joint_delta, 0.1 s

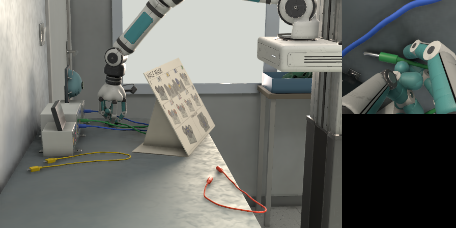R joints 22 69 69 -4 33 -89, 690 -261 19, 12 -9 -99, 34 94 -4, 27, tips 0 31 91, 22 -7 147, 14 18 147, 8 -5 125, 18 3 106. Torso joints 850. Base. Camera 616 1827 515, -8 -97 -22, -100 8 1

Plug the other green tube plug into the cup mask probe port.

R498502497475500587503t500496508i500500500m500500500r502491490l503505489 B500500500
